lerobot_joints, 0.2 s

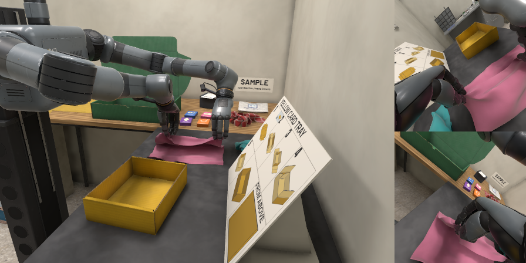R joints 75 44 -85 119 73 -41 7, 421 102 85, -1 0 -100, 5 100 0, 0, tips 17 42 121, 24 57 124, 6 55 124, -13 52 121. L joints 58 46 -53 82 101 -69 -53, 613 98 86, 0 0 -100, 0 100 0, 0, tips 15 -38 125, 24 -53 125, 6 -53 127, -13 -47 121. Torso joints 634. Base. Camera 681 -813 444, -14 92 -35, 99 16 1
{"right_j1.pos": 74.7, "right_j2.pos": 43.7, "right_j3.pos": -85.1, "right_j4.pos": 119.2, "right_j5.pos": 72.9, "right_j6.pos": -41.1, "right_j7.pos": 6.6, "right_grip.pos": 0, "right_thumb_x.pos": 17.5, "right_thumb_y.pos": 41.8, "right_thumb_z.pos": 121.4, "right_index_x.pos": 24.4, "right_index_y.pos": 56.9, "right_index_z.pos": 123.9, "right_middle_x.pos": 5.6, "right_middle_y.pos": 55.5, "right_middle_z.pos": 123.6, "right_ring_x.pos": -13.0, "right_ring_y.pos": 52.1, "right_ring_z.pos": 121.1, "left_j1.pos": 57.9, "left_j2.pos": 46.2, "left_j3.pos": -52.7, "left_j4.pos": 82.3, "left_j5.pos": 101.0, "left_j6.pos": -68.7, "left_j7.pos": -52.9, "left_grip.pos": 0, "left_thumb_x.pos": 15.3, "left_thumb_y.pos": -37.8, "left_thumb_z.pos": 124.8, "left_index_x.pos": 24.0, "left_index_y.pos": -52.7, "left_index_z.pos": 125.4, "left_middle_x.pos": 5.6, "left_middle_y.pos": -53.4, "left_middle_z.pos": 126.6, "left_ring_x.pos": -12.6, "left_ring_y.pos": -47.4, "left_ring_z.pos": 120.5, "t1.pos": 633.7, "forward.pos": 0.0, "left.pos": 0.0, "turn_left.pos": 0.0}

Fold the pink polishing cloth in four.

{"right_j1.pos": 73.0, "right_j2.pos": 45.7, "right_j3.pos": -86.0, "right_j4.pos": 120.2, "right_j5.pos": 72.1, "right_j6.pos": -40.0, "right_j7.pos": 5.2, "right_grip.pos": 0, "right_thumb_x.pos": 18.2, "right_thumb_y.pos": 46.4, "right_thumb_z.pos": 120.1, "right_index_x.pos": 24.4, "right_index_y.pos": 52.1, "right_index_z.pos": 122.1, "right_middle_x.pos": 5.6, "right_middle_y.pos": 53.9, "right_middle_z.pos": 122.9, "right_ring_x.pos": -13.1, "right_ring_y.pos": 52.0, "right_ring_z.pos": 121.1, "left_j1.pos": 57.6, "left_j2.pos": 44.2, "left_j3.pos": -53.6, "left_j4.pos": 81.8, "left_j5.pos": 99.4, "left_j6.pos": -67.1, "left_j7.pos": -52.1, "left_grip.pos": 1, "left_thumb_x.pos": 18.0, "left_thumb_y.pos": -55.6, "left_thumb_z.pos": 119.1, "left_index_x.pos": 23.0, "left_index_y.pos": -43.0, "left_index_z.pos": 122.2, "left_middle_x.pos": 5.6, "left_middle_y.pos": -46.0, "left_middle_z.pos": 123.1, "left_ring_x.pos": -12.6, "left_ring_y.pos": -47.7, "left_ring_z.pos": 120.5, "t1.pos": 633.7, "forward.pos": 0.0, "left.pos": 0.0, "turn_left.pos": 0.0}
